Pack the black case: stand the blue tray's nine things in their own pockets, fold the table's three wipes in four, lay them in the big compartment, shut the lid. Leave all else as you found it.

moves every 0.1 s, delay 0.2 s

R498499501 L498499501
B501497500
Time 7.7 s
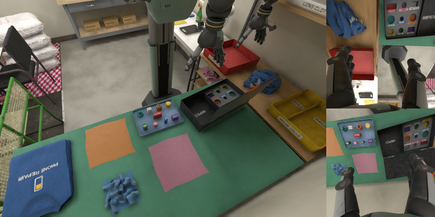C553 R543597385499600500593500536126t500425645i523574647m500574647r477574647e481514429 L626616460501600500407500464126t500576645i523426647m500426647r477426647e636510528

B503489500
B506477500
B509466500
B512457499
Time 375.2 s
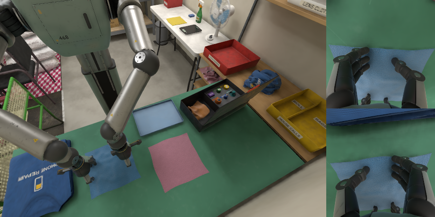C553 R408701303499600501460498592052t500464645i523534647m500534647r477534647e354586325 L453701320499600501540501408052t500535645i523466647m500466647r477466647e485587372

Ri500501500
hold
L500502502
Lt500501500
Rt500499501
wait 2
Rt500501500i500498500m500498500r500498500 Lt500498500i500502500m500502500r500502500
R500502502t500505500i500495500m500495500r500495500 Lt500495500i500505500m500505500r500505500
L500503501
Ri500495500m500495500r500495500 Lt500495500i500505500m500505500r500505500
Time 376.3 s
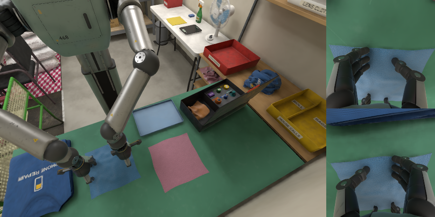C553 R409701302499600501460499592051t500465645i523534647m500534647r477534647e354586325 L453701320499600501540501408051t500536645i523466647m500467647r477467647e485587372

Rt500505500i500495500m500495500r500495500 Lt500495500i500505500m500505500r500505500
Rt500501500i500495500m500495500r500495500 L500502501t500495500m500505500r500506500
Ri500495500m500495500r500495500 Li500505500m500505500
Ri500495500m500495500r500495500 Lt500494500i500505500m500505500r500506500
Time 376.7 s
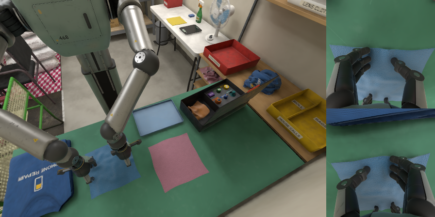C553 R409701302499600501460499592045t500466645i523528647m500528647r477528647e354586325 L453701321499600501540501408044t500533645i523468647m500471647r477469647e485587372

R500503502t500501500i500495500m500494500r500495500 Li500505500m500505500
Rt500501500i500495500m500494500r500495500 Lt500494500i500506500m500506500r500506500
Rt500501500i500495500r500494500 Lt500494500i500506500m500506500r500506500
R500502501t500501500i500495500m500493500r500494500 Lt500494500i500506500m500506500r500507500
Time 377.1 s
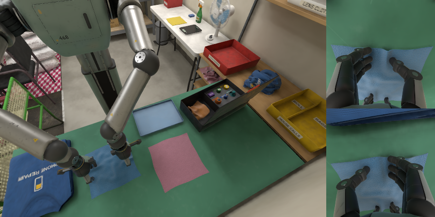C553 R408701303499600501460498592043t500465645i523524647m500525647r477525647e354586325 L453701321499600501539501408038t500529645i523471647m500474647r477471647e485587372

Rt500501500i500494500m500498500r500494500 Lt500494499i500506499m500507499r500507499
Ri500494500r500494500 Lt500493499i500506499m500507499r500502499
Rt500501500i500494500m500500499r500493499 Li500506500m500507499
Ri500494500r500493499 Lt500494500m500502499
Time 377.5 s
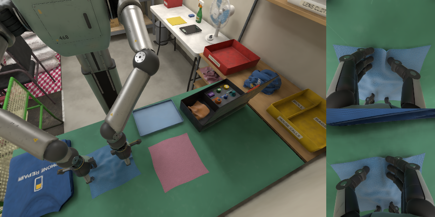C553 R408701303499600502460498592042t500464645i523519647m500523648r477520647e354586325 L453701321499600501539502408030t500524645i523478646m500476647r477474647e485587372

Ri500494499r500497499 Lt500495500i500504500
Ri500496499r500499499 Lt500495500i500506500
Rt500506499i500496498m500497499r500497499 Lt500495500i500501500m500501500
Rt500511498i500493498m500494499r500494498 Lt500494500
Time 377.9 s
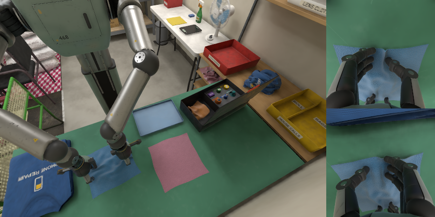C553 R408701303499600502460498592042t500464645i523516647m500523647r477517647e354586325 L453701321499600501540501408025t500519645i523480647m500477647r477474647e485587372

Rt500514497i500493497m500492498r500492498 Lt500495500
Rt500513497i500494498 Lt500494500
R499502502t500511498i500494499m500494499r500494499 L501502501t500494500
R499502502t500509498i500495499m500495499r500495499 L501502502500500500500t500493499i500502499
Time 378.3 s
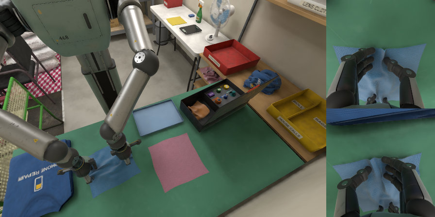C553 R409702302499600501460498592026t500473643i523509645m500516645r477511645e354586325 L453701320500600501540501408021t500515646i523478647m500477647r477474647e485586372

Ri500495500r500495500 Lt500493499
R499502503t500507499i500496500m500496500r500496500 Lt500493499
R499502503i500496500r500496500
Rt500506499i500496499m500496500r500496499 L500503503t500493499
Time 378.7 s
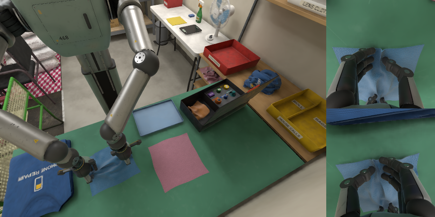C553 R409702302499600501460498592016t500479642i523505644m500512644r477506645e354586325 L453701320500600501540501408017t500511646i523480647m500477647r477474647e485586372

Ri500496500m500496500r500496500 L500503503t500494499
Rt500505499i500496499r500496499 Lt500494499
R500503500m500497499 Lt500497499m500502500r500501500
Rt500505499i500496499m500497499r500496499 Lt500493497i500503499m500504499r500504499
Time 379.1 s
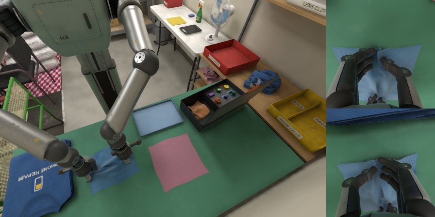C553 R408702303499600502460498592008t500483642i523502644m500509645r477503645e354586325 L453701320500600500540500408012t500507646i523480646m500477647r477474647e485586372

R500502500 Lt500489494i500506498m500507498r500507498
Ri500495499m500496499 L500503503t500487493i500507498m500508498r500507498
Rt500505499r500496499 L501503502
Ri500496500
Rr500495499 Lt500494497r500502500
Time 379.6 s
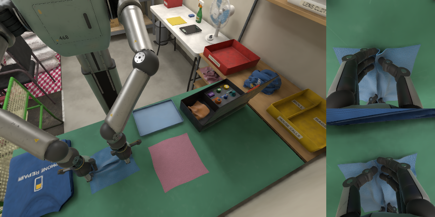C553 R408702303499600502460498592006t500484642i523500644m500508645r477502645e354586325 L453701320500600501540501408004t500500642i523485645m500479646r477480645e485587372

Rt500505499i500497500m500496500 L501503502
Rm500496499
R500502499t500506498i500497499m500495499r500495498
Ri500496499r500495498 Li500501500
R500502500
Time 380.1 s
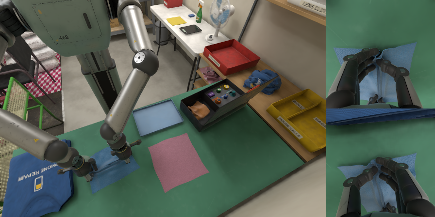C553 R408702303499600502460498592005t500485643i523498644m500507645r477501645e354586325 L453701320499600501540501408001t500498641i523487644m500479646r477481645e484587372

Rt500506498m500495499r500495499
hold
Rt500507498
hold
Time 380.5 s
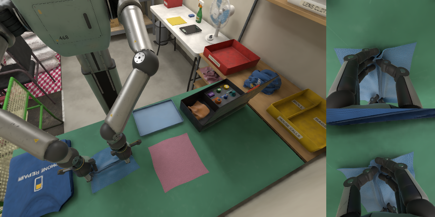C553 R409702303499600502460498592004t500485642i523496644m500506645r477499645e354586325 L453701320499600501540501408001t500498641i523487645m500479646r477481645e484587372

Rm500495498r500496498
Rt500506498
hold
Ri500499500
hold
R500503500
hold
hold
R500502500
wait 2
R500498501499500500500 L500499502
R501493501498500499500 L500494501499499499500
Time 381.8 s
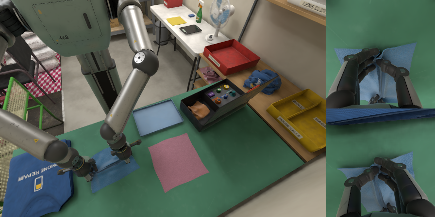C553 R409702303499600502460498592002t500487642i523494644m500506645r477498645e354586325 L453701320499600501540501408001t500498641i523487645m500479646r477481645e484587372

R501487502t500506498r500496499 L499488501498499499500
R500481503m500494498 L499483501i500501500m500507498r500501500
R500480504499500500500 L499482502t500496498
R499481503m500493498 L500482502
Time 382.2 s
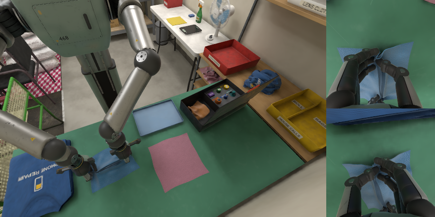C553 R409698303500600500460500592001t500487642i523494644m500506646r477496644e352584325 L453698320500600500541500409000t500497641i523488644m500480646r477482645e486585372

R499481503t500506498 L500482501t500495498
R500481502 L499482500500501500500
R500481502500501500500 L499482501
R500482504 L500483502i500501500r500501500
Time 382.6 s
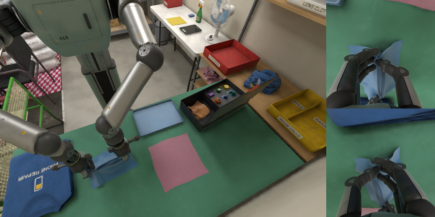C553 R409689304500600499460501592001t500487643i523494644m500506646r477495644e348578323 L452689320500600499540499408000t500497641i523488644m500480646r477483645e489579372

R499482505t500507497 L499482502m500508498
R498482505501501500500 L499482502501501500500t500495498
R497482505501502500500 L499483502
R497482506 L498483502500502500500
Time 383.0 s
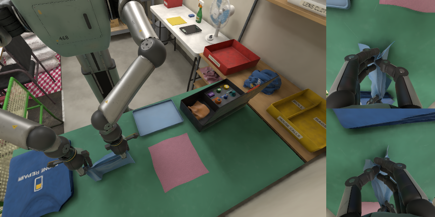C553 R408682305500600499461501592001t500487643i523494644m500506646r477495644e346575323 L452682320500600499539499408000t500497641i523489645m500479646r477483645e491576372

R497484507500501500500 L497484503i500501500m500509498r500501500
R498486506500502500500 L499485503500501500500t500495497
R499489505 L500489503500501500500
R499492504 L500493502t500494497
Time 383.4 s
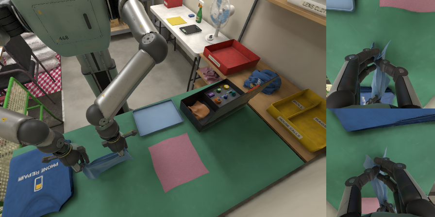C553 R407675307500600500463500593001t500487643i523494644m500506646r477495644e343571322 L451675321500600500537500407000t500496641i523489645m500479647r477484645e492571372

hold
L500498501
Li500501500m500510497r500501500
hold
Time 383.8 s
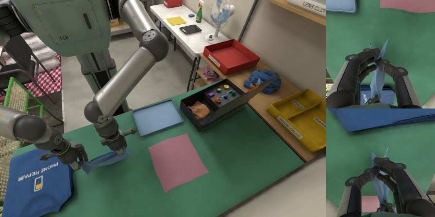C553 R406672308500600500464500593001t500487643i523494644m500506646r477495644e341570322 L451673321500600500537500407000t500496641i523490645m500479647r477484645e493569372

hold
hold
R500503503499500500500 L499503503
R499507505498500500500 L499508505499500500500
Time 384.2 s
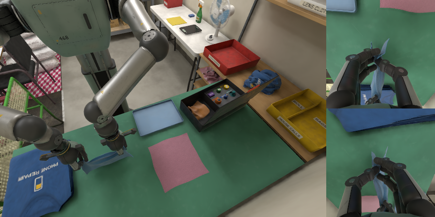C553 R406672308500600500464500593001t500487643i523494644m500506646r477495644e341570322 L451672321500600500537500407000t500496641i523491644m500479647r477485645e493569372

R498511507498500500500 L498512507498501500500
R498513508498500500500 L498513508497501500500
R497512511497501499500 L497511511497500499500
R496510513496501498500e494503501 L496509514496500499500
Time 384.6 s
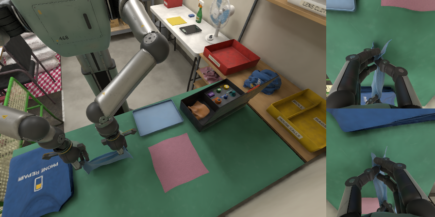C553 R406676310500600498464502593001t500487643i523494644m500506646r477495644e341572322 L450677323500600498536498407000t500495641i523491644m500479647r477485645e494571372

R495508516496500499500e494503501 L494507516496500499500
R495507517496499499500 L495506517496500499500e504502502
R495507517496500498500 L495506517496500499500
R495506516496500498500 L494505517496500498500
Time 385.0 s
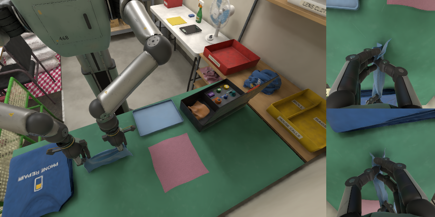C553 R404681316502600492464508593001t500487643i523494644m500506646r477495644e337574323 L447681329503600492536491407000t500495641i523491645m500479647r477485645e496574374

R494506517496500499500 L494506517496500498500
R494507517496500499500 L495506517496500499500
R495508517496500499500 L495507517496500499500
R495508517495500498500 L495507517495500498500
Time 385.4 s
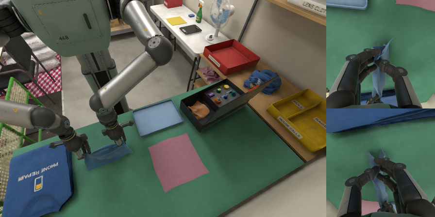C553 R401684323505599486464515592001t500487643i523494644m500506646r477495644e333577324 L445684336505599486535485408000t500495641i523491645m500479647r477485645e497576375

R494508517495500498500 L495507517495500498500
R494508516495500498500 L495507516495500498500
R495508516495500498500 L495507516495500498500
R495508516495500499500 L495508516495500499500
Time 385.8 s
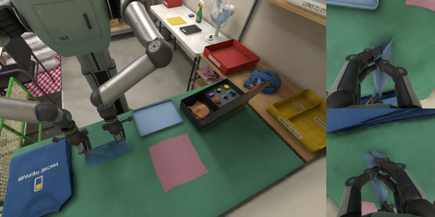C553 R399688328508598480465522591001t500487643i523494644m500506646r477495644e331580325 L443687342508598479535478409000t500495641i523491645m500479647r477485645e497578375

R495509516495500499500 L495508516495500499500
R496509516495500498500 L495508516495500498500
R495509515495500498500e500508503 L495509516496500498500
R494510516496500499500e502508502 L495509515496500499500
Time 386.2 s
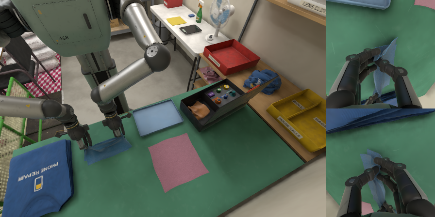C553 R396692335511595472466530589001t500487643i523494644m500506646r477495644e329586327 L440691349511595471534469411000t500495641i523491645m500479647r477485645e494584375

R496509514496500499500e500510503 L496508514496500499500
R497507513497500499500 L497507513497500499500
R497505510497500499500 L497505509497500499500
R498504507 L498503508
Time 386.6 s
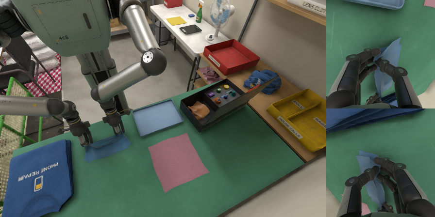C553 R394696341512594467466535587001t500487643i523494644m500506646r477495644e330589328 L438695354512594467534465413000t500495641i523491645m500479647r477485645e492587375

L499501505
hold
R500499501
hold
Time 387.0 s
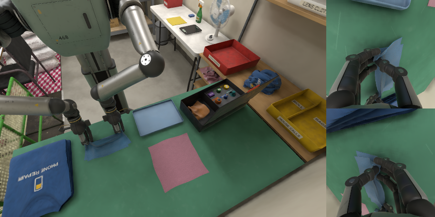C553 R393698343513593465467537587001t500487643i523494644m500506646r477495644e329591328 L437696356513593465533463413000t500495641i523491645m500479647r477485645e490590375

hold
hold
R500499504t500506498i500501500r500500499 L500499503t500496498m500510497
R499498506t500500499i500510502m500501499r500509501 L499499505t500507501i500495501m500506498r500497501
R499498506t500490501i500518502m500513500r500517502 L498500507t500521504i500488502m500499499r500492502
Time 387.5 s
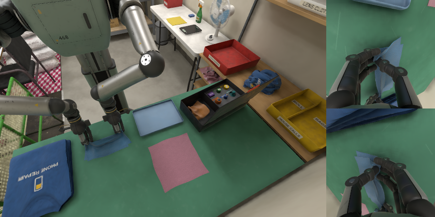C553 R393697343513593465467537587001t500487643i523494644m500506646r477495644e329591328 L437696356513593465533463413000t500495641i523491645m500479647r477485645e490590375

R498498506t500485502i500528502m500519500r500529502 L498500507t500526504i500484502m500495500r500489502
Rm500517501r500524502 Lt500523502m500493500r500491501
Ri500517501m500511501r500517501 Lt500519501
Rm500505500 L500499501
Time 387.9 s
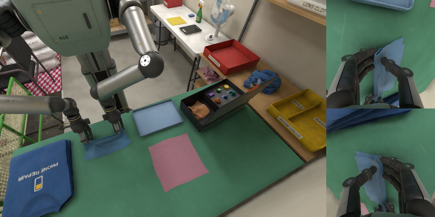C553 R392697345513593465467537587022t500479644i523513646m500518646r477514646e329592329 L436696358513593465533463413018t500513645i523479646m500478647r477478647e489590375

hold
R501499502
R500499503501500500500 L499498504501500500500
R499498505502500501500i500501500 L498497507503500501500
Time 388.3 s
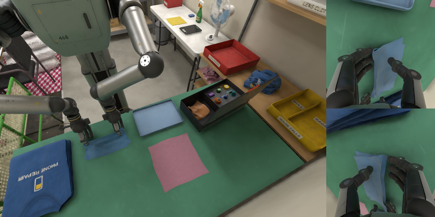C553 R392697345513593465467537587035t500473645i523525646m500525646r477526647e329592329 L436696358513593465533463413035t500527645i523474647m500474646r477474647e489591375

R498496507504500501500 L497495511505500502500
R498496510505500502500 L497494513507500502500e504494499
R498495509506500502500 L497493512508499503500e504492499
R498494509506500502500 L497491508507497503500e505494500
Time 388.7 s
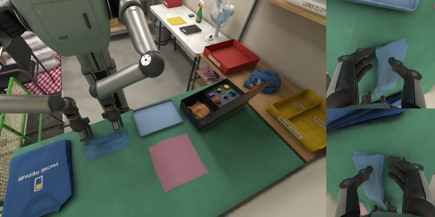C553 R391696347512594469466533588036t500473645i523526646m500526646r477526647e329591329 L435695362511595471534469411036t500528645i523474647m500474646r477474647e490590375

R497492506506500502500 L498490504506495502500
R498490502505500502500 L499490501505493502500
R498487498505500502500 L500489499504493502500
R497485496505500502500 L500489499504493502500
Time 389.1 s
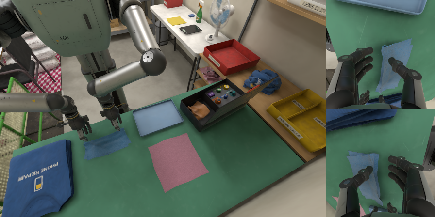C553 R390693350509597478465524591036t500473645i523526646m500526646r477526647e329590328 L433691364508598481540479411036t500528645i523474647m500474646r477474647e492587375

R497483495505500502500 L500488499504492502500e503490499
R498483494505500502500 L499488499504492502500e501486497
R498485494505500502500 L499489499503493502500e500486497
R498487495505500502500 L500491500503494501500e500488497
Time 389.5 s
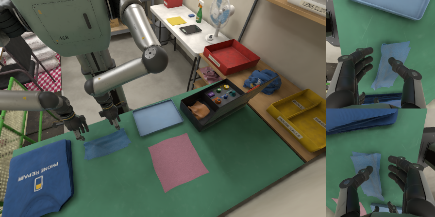C553 R389687348506599485464516592036t500473645i523526646m500526646r477526647e327584327 L433686363507599487551486415036t500528645i523474647m500474646r477474647e493584375

R499489496 L500493500503496501500e502493499
R500492498502500501500 L500495500502497501500e502496500
R500495500
hold
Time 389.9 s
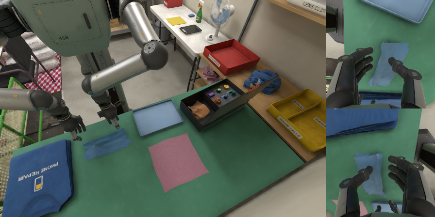C553 R388682346504600491464510593036t500473645i523526646m500526646r477526647e325579326 L433683363505600492558491419036t500528645i523474647m500474646r477474647e493579373

hold
R499498499t500499500i500501500m500501500r500501500 L499498499500496501500t500501500i500499500m500499500r500499500
R498496497t500495500i500505500m500505500r500504500 L497497497500492501500t500504500i500495500m500496500r500496500
R496494495501500500500t500492500i500508500m500508500r500508500 L496497494501488501500t500508500i500492500m500492500r500492500
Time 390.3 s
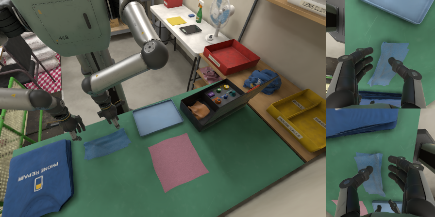C553 R388681345503600492464509593036t500473645i523526646m500526646r477526647e325578326 L433683363505600493559491420036t500528645i523474647m500474646r477474647e493579373

R494493494t500489500i500510500m500511500r500511500 L494496492501485501500t500511500i500489500m500490500r500490500e494494496
R494493493501500500500t500488500i500511500m500512500r500512500 L494496493501484501500t500512500i500489500m500488500r500488500e493490495
R494493493501500501500t500489500i500510500m500511500r500511500 L495496492501484501500t500513500i500488500m500488500r500488500e494492496
R494493494501500501500t500492500m500507500r500507500 L494496492501485502500t500513500i500488500m500488500r500488500
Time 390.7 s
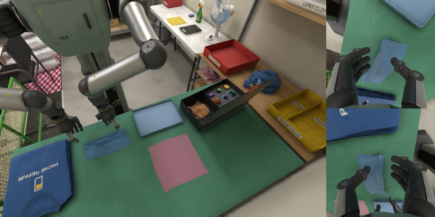C553 R386679342503600493464508593052t500465645i523534647m500534646r477534647e321576327 L431681359505600495574493433051t500535645i523466647m500466647r477466647e492578372

R494493494i500504500 L494495492501484502500
R495493493501500500500i500502500 L494495493501484502500
R495493493 L494496493500484502500
R494493493501500501500 L495496493500484501500
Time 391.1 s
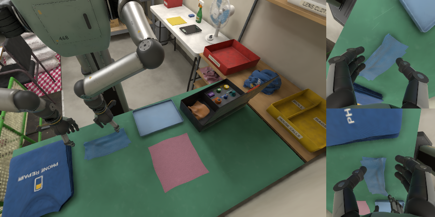C553 R383676339502600494464506593069t500456645i523542647m500542647r477542647e318573328 L428680356503600498588496453076t500548645i523454647m500454647r477454647e490576371

R494493494501500501500 L495496493501484501500m500499500r500499500
R495492493 L494496492501485502500
R495492493501500500500 L495497493501485501500e494494497
R494493493 L496498493500484501500e493490496
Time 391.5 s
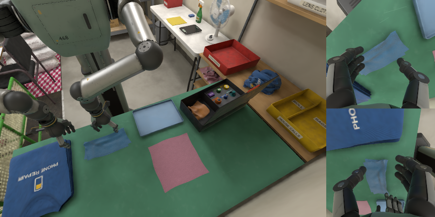C553 R380674335502600496464504593069t500456645i523542647m500543647r477543647e314571329 L426678352501600500597499476079t500549645i523453647m500453647r477453647e489578371

R493493493501500501500 L495499493500484500500e493495497
R494493494501500501500 L496501495500484500500e495503499
R495493494 L496501494499484500500e494505499
R495493493501500500500 L497501494499484500500
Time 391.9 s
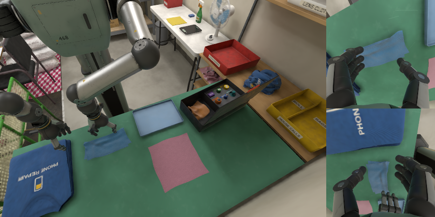C553 R377671332501600498464503593069t500456645i523542647m500543647r477543647e311569330 L423678348500600500600500500079t500549645i523453647m500452647r477452647e486576370

R495493493 L496500495500485500500
R495493494501500501500 L496500495500486500500
R495494495 L496500495500487500500
R497495496 L498500497500490500500
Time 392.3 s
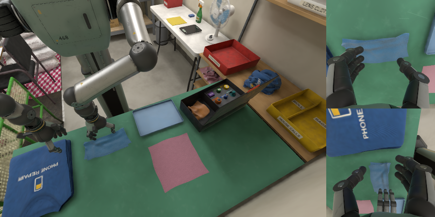C553 R375668328501600499464501593069t500456645i523542647m500543647r477543647e308567331 L422678345500600500597500524079t500549645i523453647m500452647r477452647e484578369

R498496498 L499500499500494500500
L500500500499497500500
hold
hold
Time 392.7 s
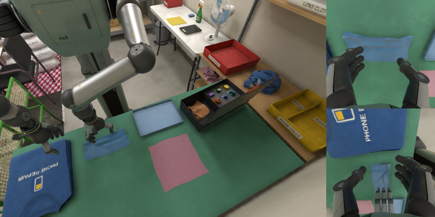C553 R374666326500600499464501593069t500456645i523542647m500543647r477543647e307566332 L421679343500600500593500536079t500549645i523453647m500452647r477452647e482579369

hold
L499506504t500496500i500503500m500503500r500503500
L496514508499500501500t500497500i500501500m500501500r500501500
L494521511t500493500i500503500m500503500r500503500
L494526513499500501500t500499500
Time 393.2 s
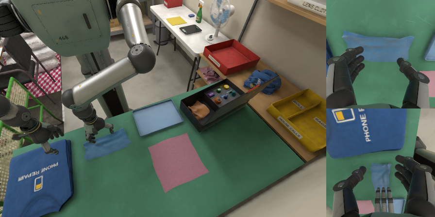C553 R374666326500600499464501593069t500456645i523542647m500543647r477543647e307566332 L420681344500600500593500536077t500548645i523454647m500453647r477453647e482582369

L494529513t500498500m500502500
L495529511t500494500i500504500m500505500r500504500
L497524508t500501500i500501500m500501500r500501500e494513503
L498516505t500501500e495506501
